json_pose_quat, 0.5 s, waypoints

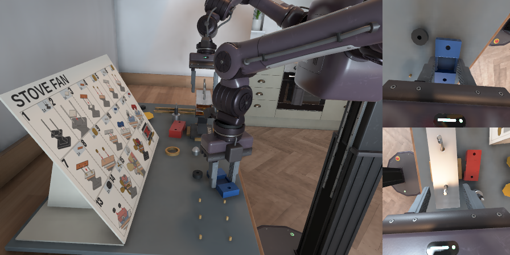R 458 -44 158, 0 28 -96, 100 -1 0, 63. L 414 294 27, 0 0 -100, -93 -36 0, 41. Base. Camera 499 789 381, 0 -91 -40, -100 -2 5
{"right": {"position": [0.458, -0.044, 0.158], "rotation": [0.098, -0.704, -0.696, -0.099], "gripper": 0.063}, "left": {"position": [0.414, 0.294, 0.027], "rotation": [0.001, 0.826, -0.564, 0.001], "gripper": 0.041}, "base": [0.000, 0.000, 0.000]}

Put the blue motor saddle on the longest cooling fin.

{"right": {"position": [0.458, -0.047, 0.165], "rotation": [0.099, -0.707, -0.693, -0.100]}, "left": {"position": [0.413, 0.293, 0.035], "rotation": [0.001, 0.825, -0.565, 0.001], "gripper": 0.031}}
